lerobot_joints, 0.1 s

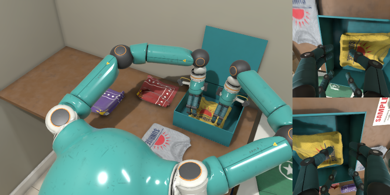R joints 119 75 -67 99 112 -99 -125, 502 -210 95, -15 11 -98, -99 0 15, 41, tips 0 -29 146, 12 28 146, -12 29 146. L joints 142 28 -89 68 -57 86 69, 502 -106 94, -15 -10 -98, 99 0 -15, 40, tips 0 30 145, 12 -28 147, -12 -28 146. Torso joints 309. Base. Camera -302 -306 897, 65 35 -68, 48 -88 0
{"right_j1.pos": 119.1, "right_j2.pos": 75.0, "right_j3.pos": -67.4, "right_j4.pos": 98.8, "right_j5.pos": 112.1, "right_j6.pos": -99.4, "right_j7.pos": -125.3, "right_grip.pos": 32, "right_thumb_x.pos": 0.0, "right_thumb_y.pos": -29.5, "right_thumb_z.pos": 145.7, "right_index_x.pos": 11.5, "right_index_y.pos": 28.4, "right_index_z.pos": 146.4, "right_middle_x.pos": -11.5, "right_middle_y.pos": 28.5, "right_middle_z.pos": 146.5, "left_j1.pos": 141.6, "left_j2.pos": 27.8, "left_j3.pos": -89.0, "left_j4.pos": 67.9, "left_j5.pos": -57.4, "left_j6.pos": 85.7, "left_j7.pos": 68.6, "left_grip.pos": 32, "left_thumb_x.pos": 0.0, "left_thumb_y.pos": 29.6, "left_thumb_z.pos": 145.4, "left_index_x.pos": 11.5, "left_index_y.pos": -27.7, "left_index_z.pos": 146.6, "left_middle_x.pos": -11.5, "left_middle_y.pos": -28.2, "left_middle_z.pos": 146.5, "t1.pos": 309.0, "forward.pos": 0.0, "left.pos": 0.0, "turn_left.pos": 0.0}

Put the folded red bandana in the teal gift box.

{"right_j1.pos": 122.3, "right_j2.pos": 76.6, "right_j3.pos": -67.7, "right_j4.pos": 100.7, "right_j5.pos": 112.3, "right_j6.pos": -99.2, "right_j7.pos": -124.3, "right_grip.pos": 32, "right_thumb_x.pos": 0.0, "right_thumb_y.pos": -29.4, "right_thumb_z.pos": 145.7, "right_index_x.pos": 11.5, "right_index_y.pos": 28.9, "right_index_z.pos": 146.1, "right_middle_x.pos": -11.5, "right_middle_y.pos": 29.0, "right_middle_z.pos": 146.4, "left_j1.pos": 144.3, "left_j2.pos": 28.6, "left_j3.pos": -88.7, "left_j4.pos": 69.6, "left_j5.pos": -58.0, "left_j6.pos": 86.0, "left_j7.pos": 70.2, "left_grip.pos": 32, "left_thumb_x.pos": 0.0, "left_thumb_y.pos": 29.9, "left_thumb_z.pos": 145.7, "left_index_x.pos": 11.5, "left_index_y.pos": -27.7, "left_index_z.pos": 146.6, "left_middle_x.pos": -11.5, "left_middle_y.pos": -28.0, "left_middle_z.pos": 146.5, "t1.pos": 307.1, "forward.pos": 0.0, "left.pos": 0.0, "turn_left.pos": 0.0}
